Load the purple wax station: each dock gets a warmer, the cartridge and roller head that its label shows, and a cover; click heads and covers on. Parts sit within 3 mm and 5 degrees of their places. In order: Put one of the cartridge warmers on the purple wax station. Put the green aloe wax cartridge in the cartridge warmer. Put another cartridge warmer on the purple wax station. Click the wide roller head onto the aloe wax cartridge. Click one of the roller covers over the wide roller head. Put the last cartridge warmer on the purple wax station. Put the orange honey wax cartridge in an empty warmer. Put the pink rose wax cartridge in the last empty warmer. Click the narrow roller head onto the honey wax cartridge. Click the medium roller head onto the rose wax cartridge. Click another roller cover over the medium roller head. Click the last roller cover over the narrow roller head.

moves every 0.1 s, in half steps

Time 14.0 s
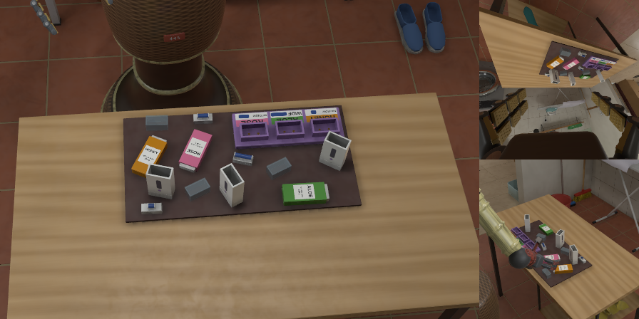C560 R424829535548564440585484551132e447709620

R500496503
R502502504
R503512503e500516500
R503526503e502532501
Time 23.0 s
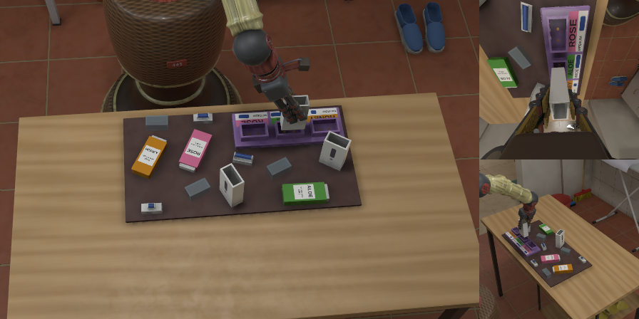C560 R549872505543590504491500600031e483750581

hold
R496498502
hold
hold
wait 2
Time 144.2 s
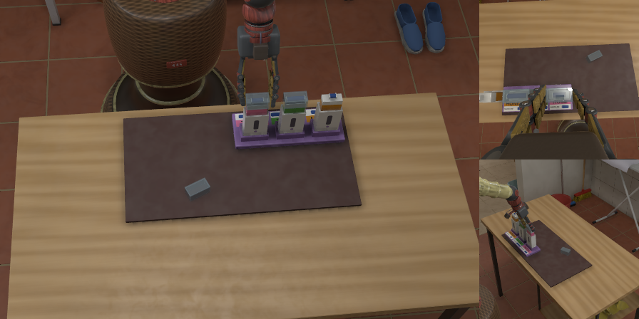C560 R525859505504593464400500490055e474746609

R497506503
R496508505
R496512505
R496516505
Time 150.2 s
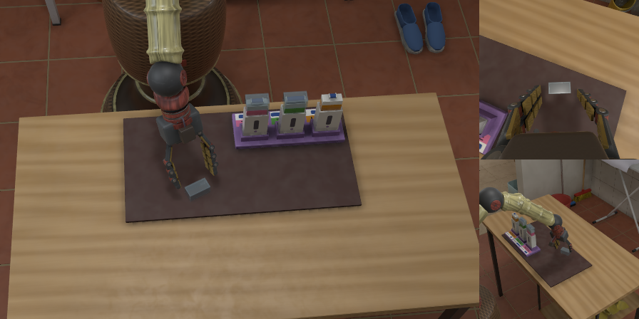C560 R488889467520592466413501451080e466762574

R507530485497500500467
R505524491
R504520495
R500510497
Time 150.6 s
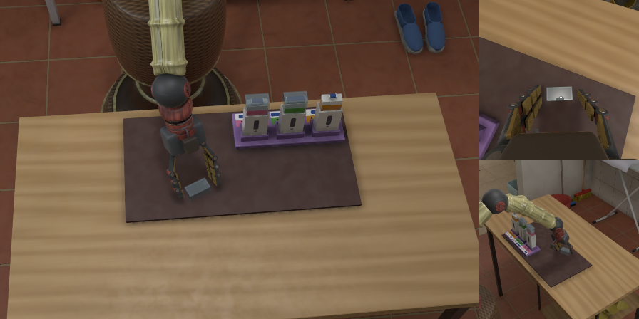C560 R490895464520592465413500451080e467766570

R500502500
hold
hold
hold
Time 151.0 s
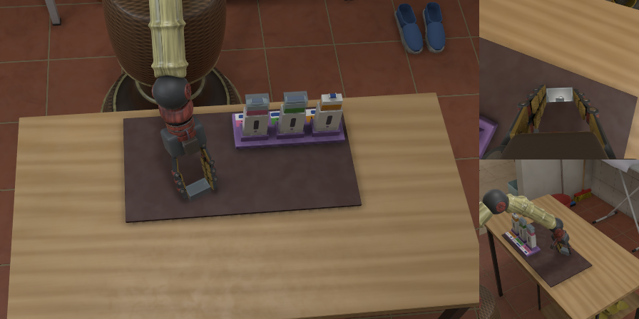C560 R490896464520591465413500451056e467766569

hold
hold
hold
R497472500500502500500
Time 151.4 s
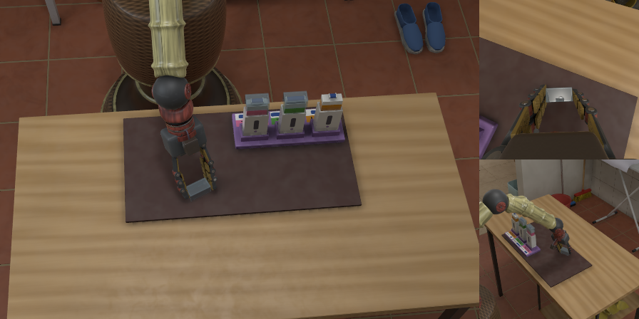C560 R490896464520591465413500451055e467766569

R497444500
R497412503500504500500
R499396504500508500500
R505386504500510500500
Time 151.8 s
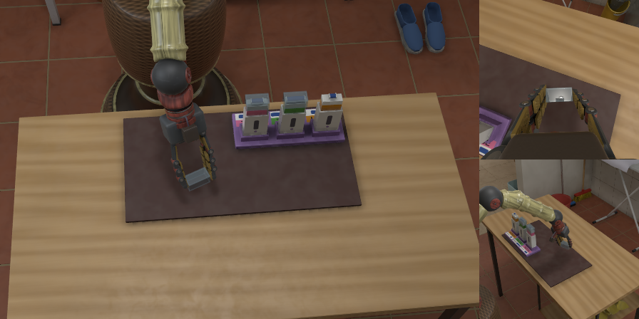C560 R490879464519591464411500454055e467759577

R515388507503510500500
R529392516502510501500
R542400524500510500500
R560414534500512500500
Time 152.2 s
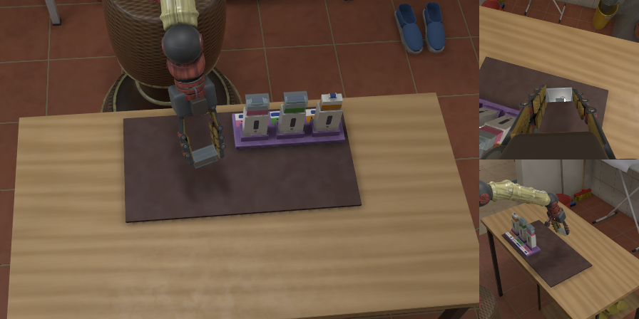C560 R496857467516591463408500461055e468750587

R573430540500512500500
R584450546500512500500
R590468551501512498500
R593482553501512498500
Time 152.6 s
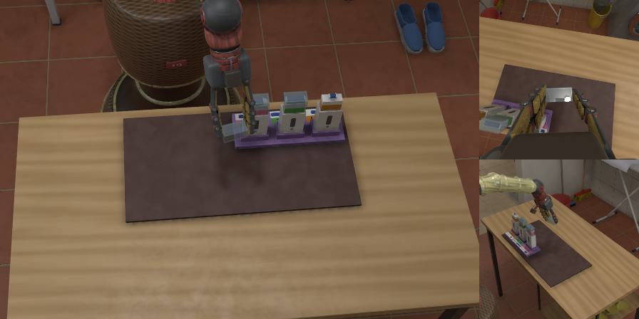C560 R514846477512592461405500470055e473746597

R595490555501512498500
R595494555501512498500
R595496555501512498500
R593496553501510498500
